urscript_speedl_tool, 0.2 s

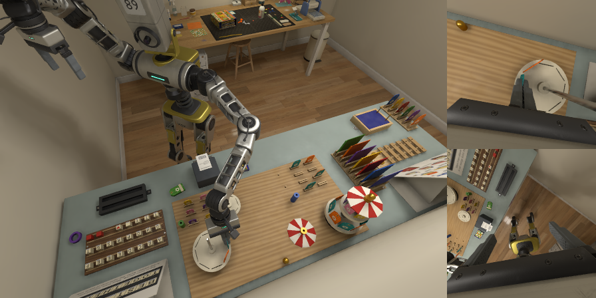R -492 356 556, 0 100 0, -90 0 44, 110. L -5 810 152, 13 91 -40, -94 0 -33, 1. Base. Camera 921, -2 82 58, 100 2 0

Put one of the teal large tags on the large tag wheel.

speedl(in_tool([0.000, 0.000, 0.000, 0.00, 0.00, 0.00]), a=5) # right
rq_move(0) # right
speedl(in_tool([0.004, 0.004, -0.002, -0.02, 0.04, 0.07]), a=5) # left
rq_move(255) # left
set_base([0.000, 0.000, 0.00])
